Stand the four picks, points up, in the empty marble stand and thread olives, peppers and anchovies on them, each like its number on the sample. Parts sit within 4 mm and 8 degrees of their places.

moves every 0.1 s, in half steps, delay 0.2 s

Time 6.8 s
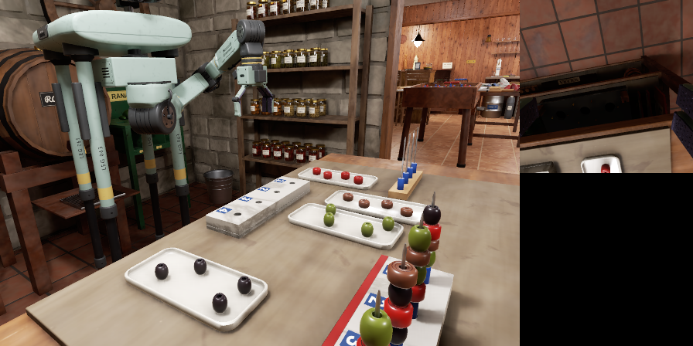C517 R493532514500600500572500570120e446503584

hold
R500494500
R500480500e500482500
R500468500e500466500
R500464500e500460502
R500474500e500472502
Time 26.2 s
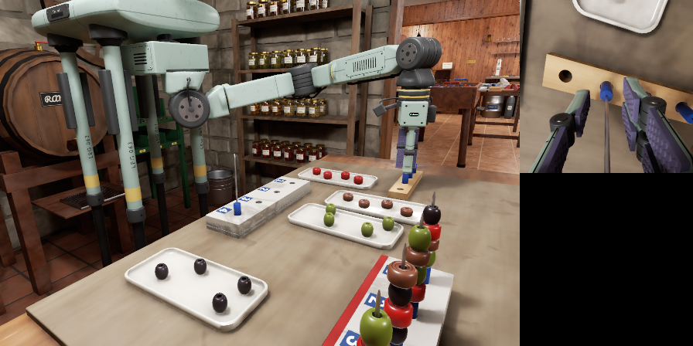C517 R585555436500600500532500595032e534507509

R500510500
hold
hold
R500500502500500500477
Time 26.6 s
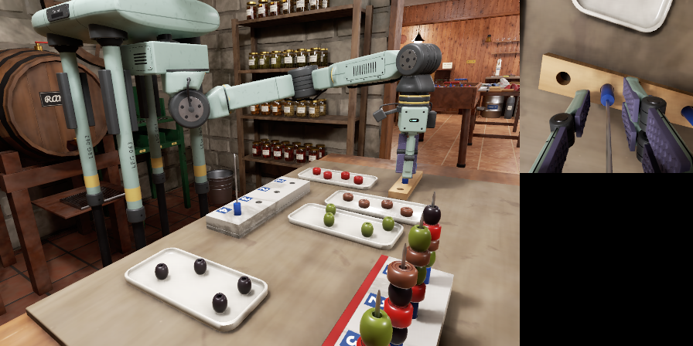C517 R585558435500600500532500595032e534508509

hold
hold
hold
hold
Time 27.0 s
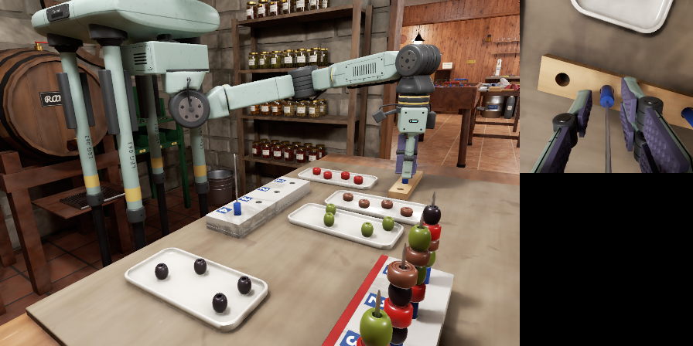C517 R585558436500600500532500595025e534508509

hold
hold
hold
R500484500
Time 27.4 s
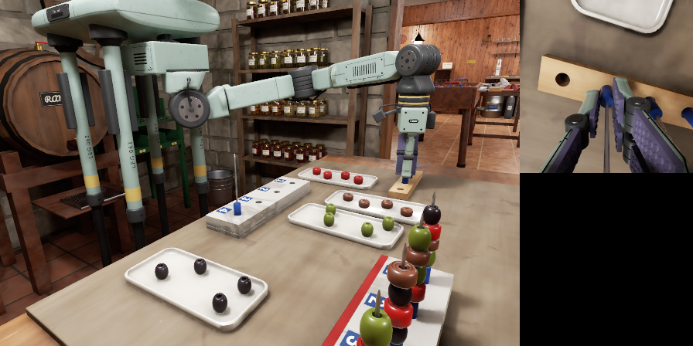C517 R585558436500600500532500595012e534508509

R500464498
R492436496
R478418492
R448426482
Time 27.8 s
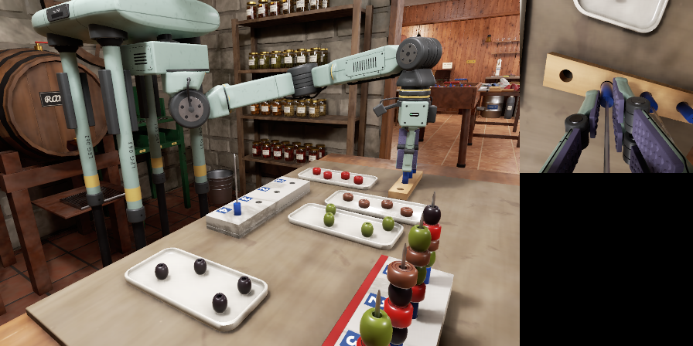C517 R585553436500600500532500595012e534507509

R420444472
R402470466
R396490464
R394504462
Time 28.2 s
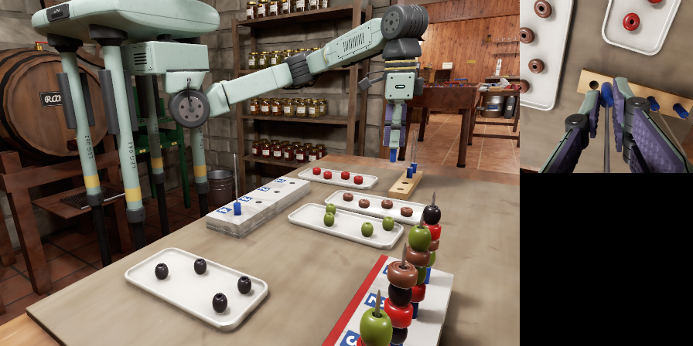C517 R572538431501600500532500595012e532499509

R392508460
R390508460
R392508462
R394510462
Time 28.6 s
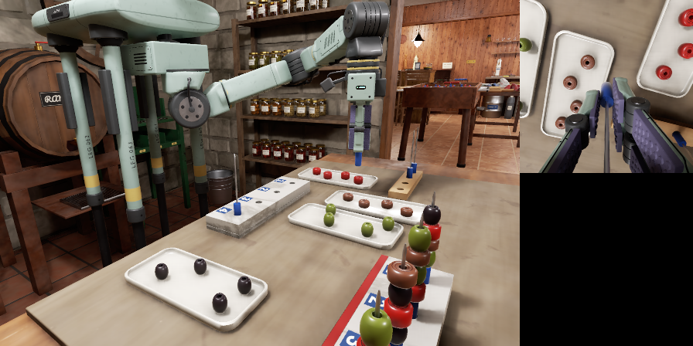C517 R550539423501600500532499595012e531496510

R392510460
R390510462
R390510462
R392512462
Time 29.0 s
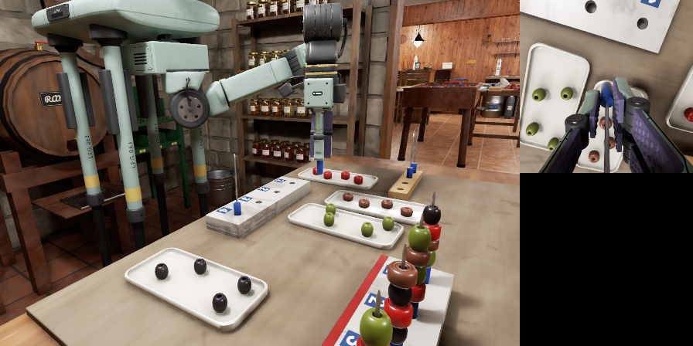C517 R527541415500600501532499595012e531494505

R396516462
R412522468e498484450
R430526474e498488460
R458526486e502504474
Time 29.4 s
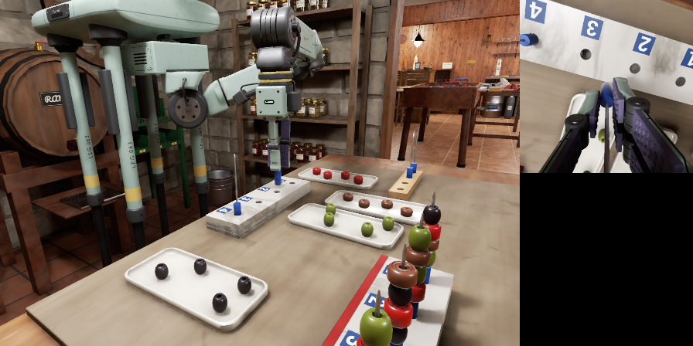C517 R504544408500600501532499595012e532491495

R480526494
R494516498
hold
hold
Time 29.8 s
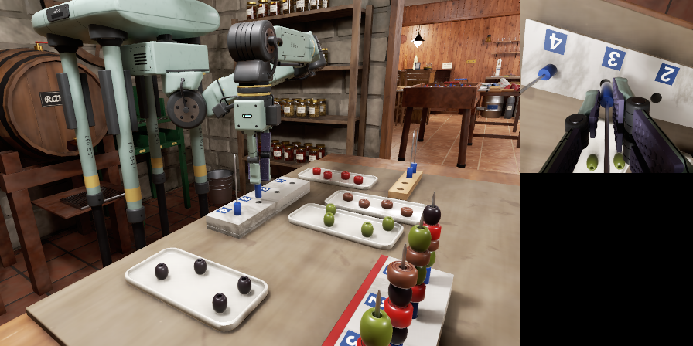C517 R496549405500600500532500595012e532491488

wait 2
R502502498
R502506498
R502510498
R500512500
R500512500
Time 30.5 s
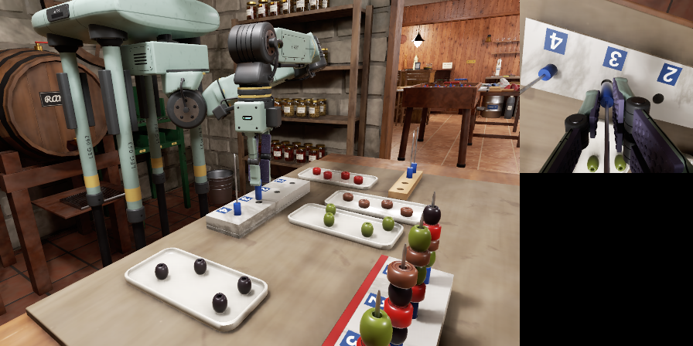C517 R497550405500600500532500595012e532491488

R500510500
R500510500
R500512500
R500512500
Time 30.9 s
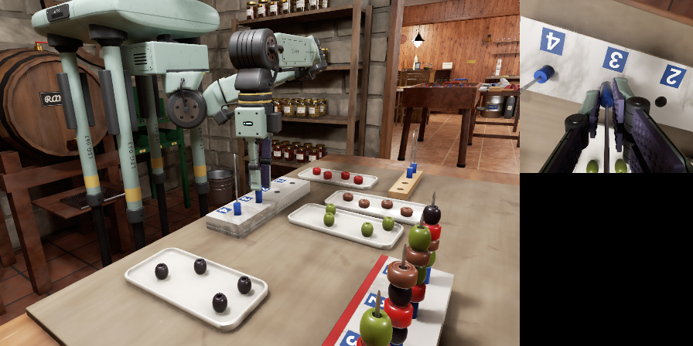C517 R497552405500600500532500595012e532492488

R500510500
R500510500
R500510500
R500508500
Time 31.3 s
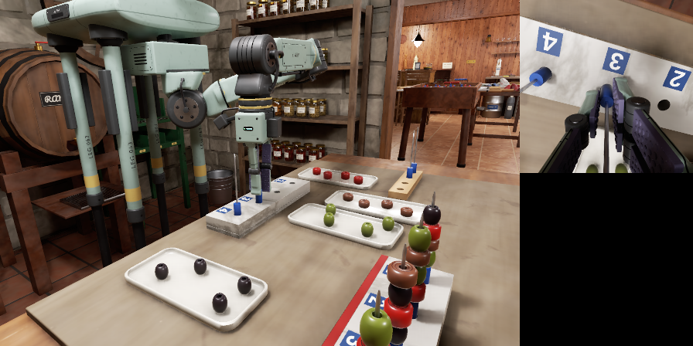C517 R497555405500600500532500595012e533493488

hold
R500502500
hold
hold
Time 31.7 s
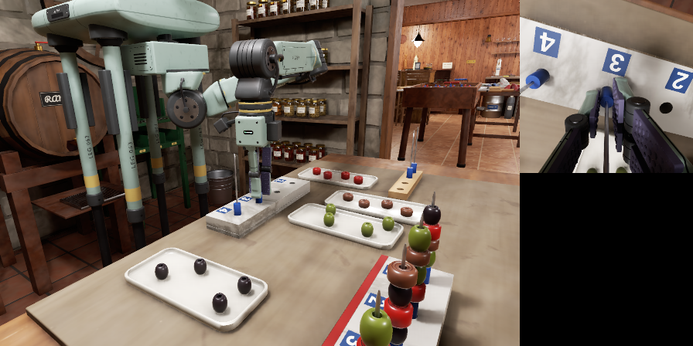C517 R497556405500600500532500595012e533494488

R500502500500500500520
hold
hold
hold
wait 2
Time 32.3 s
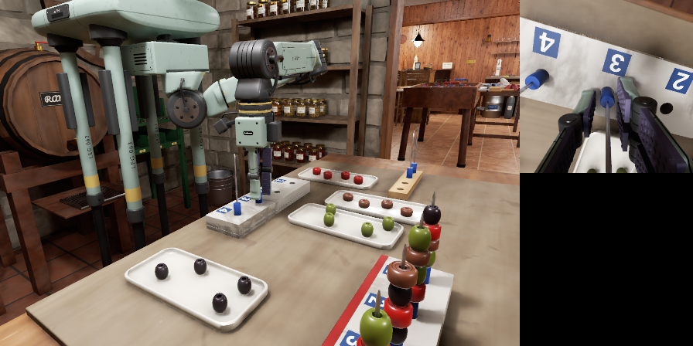C517 R497556405500600500532500595025e533494488

R500492500
R500478500
R500456500
R500430500
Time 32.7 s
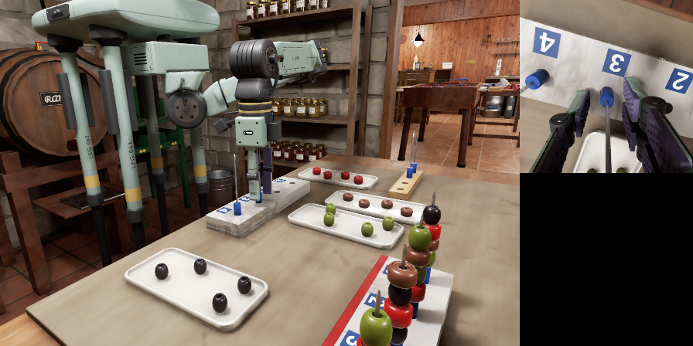C517 R497556405500600500532500595032e533494488

R500410500
R500398500
R506396502500500500500
R516398506
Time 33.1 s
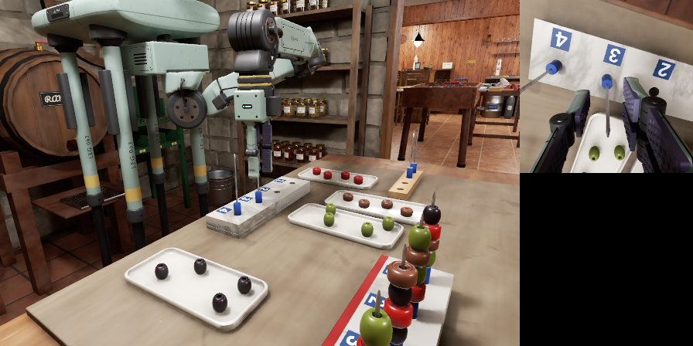C517 R497542405500600500532500595032e531488488

R538408516
R562426528e490482532
R582450536e496496542
R594474540
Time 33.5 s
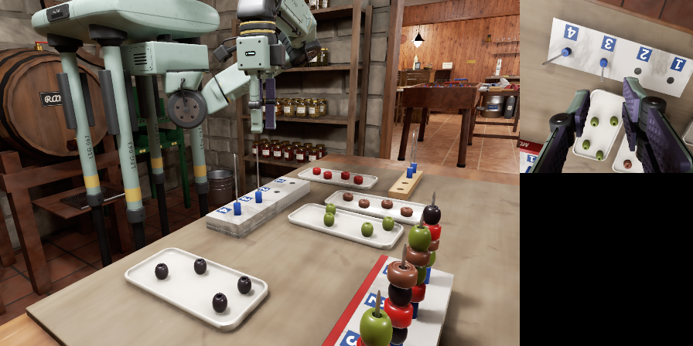C517 R500520406500600500533500595032e527481490

R598490542
R600498544
R600500544
R600502544
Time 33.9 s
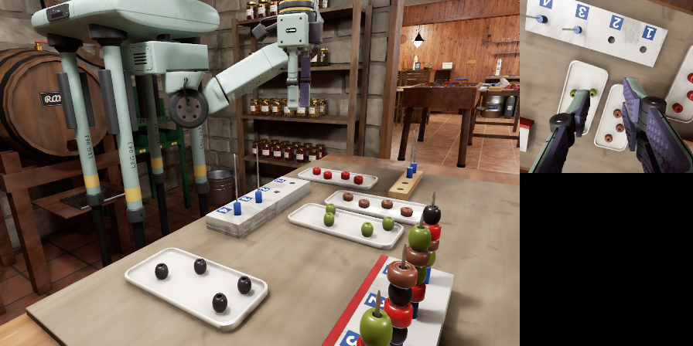C517 R519513414499600500533501595032e528483499

R598502542
R600502542e498506520
R600500544e486482522
R598500544e488482516
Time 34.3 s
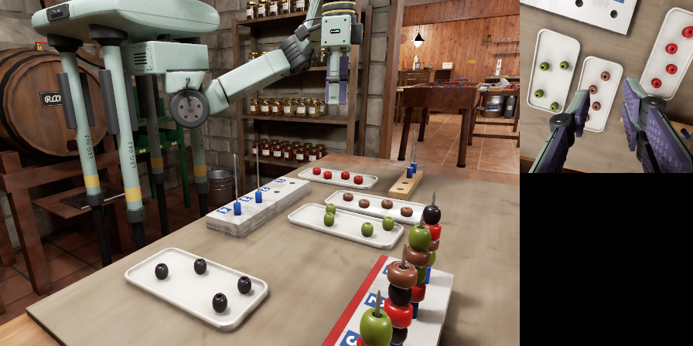C517 R544513425499600500533501595032e528488507

R598500544e498496506
R600502542
R602504542
R598510542
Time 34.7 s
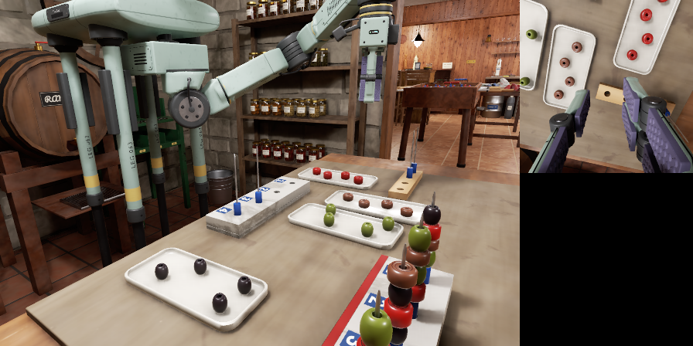C517 R562513433499600500533501595032e527486509

R594526540
R586548536
R564570526
R538590514
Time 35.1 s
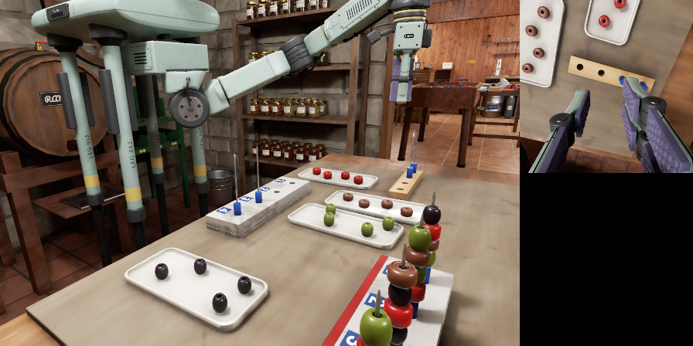C517 R583516442499600499533501595032e529489506

R520604508
R508604502
R500596500
R498582498
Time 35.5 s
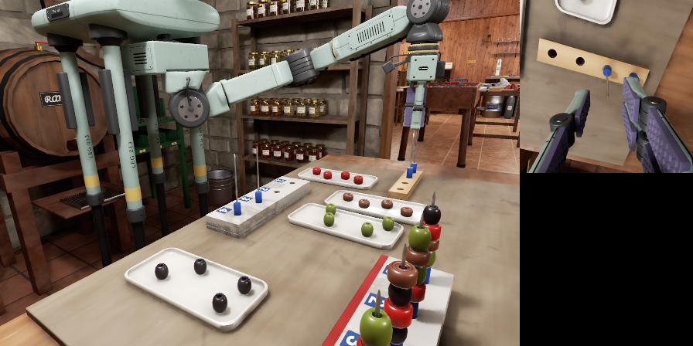C517 R593534446499600500533500595032e532498508

R500560498
R500542500
R500522500
R500510500
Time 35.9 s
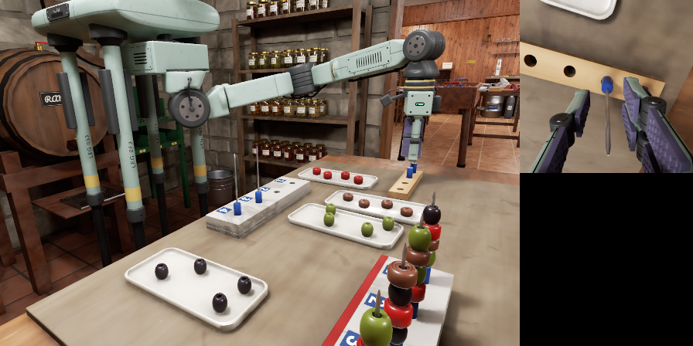C517 R593552446500600500532500595032e533508512

hold
hold
hold
hold
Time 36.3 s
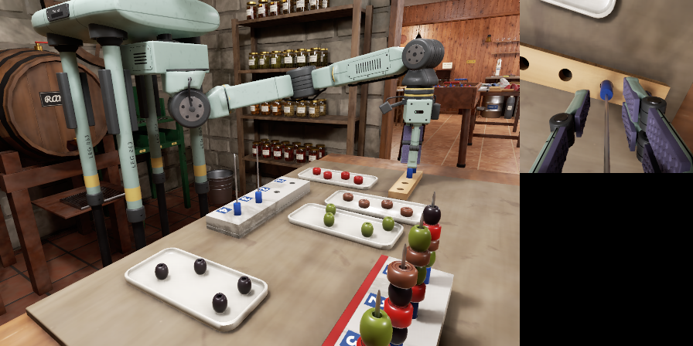C517 R593554446500600500532500595032e533508512

R500506500
R498514498
R498518500
R500514500
R502508500
R500504500
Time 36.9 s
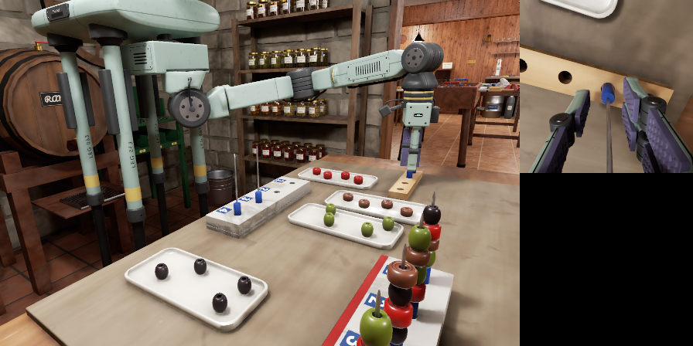C517 R592557446500600500532500595032e533510513

R500502500
hold
R500500500500500500477
hold
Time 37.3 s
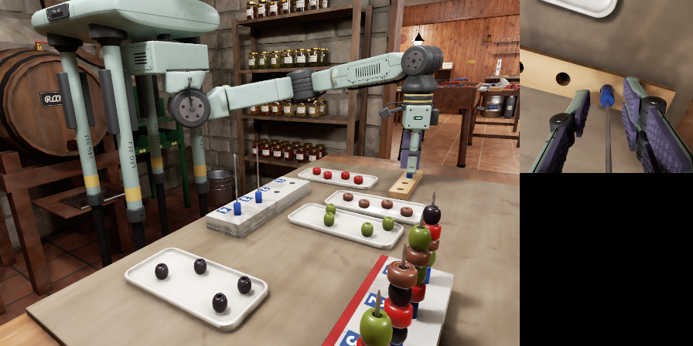C517 R593558446500600500532500595032e533510513

hold
hold
hold
hold
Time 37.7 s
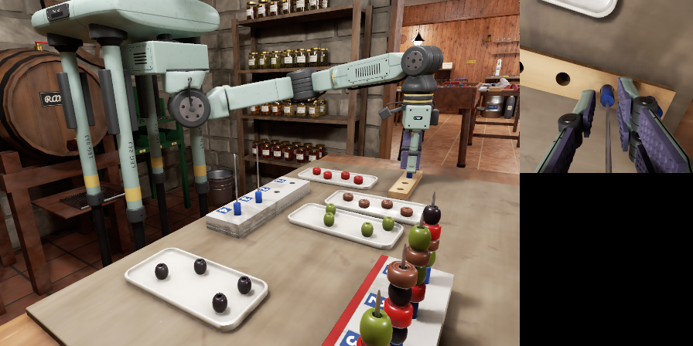C517 R593558446500600500532500595017e533510513

hold
hold
R500486500
R500468500
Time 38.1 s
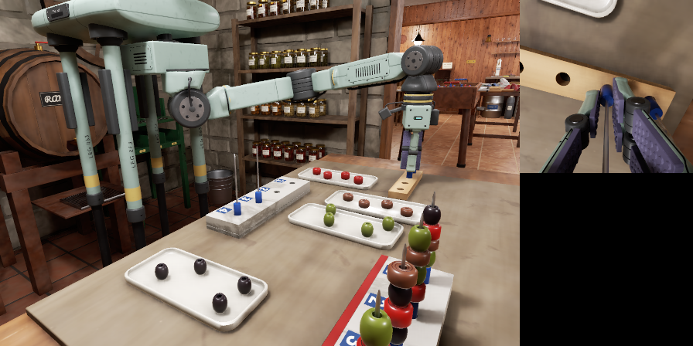C517 R593558446500600500532500595012e533510513

R492440498
R480420494
R452422484
R426440476e484452514
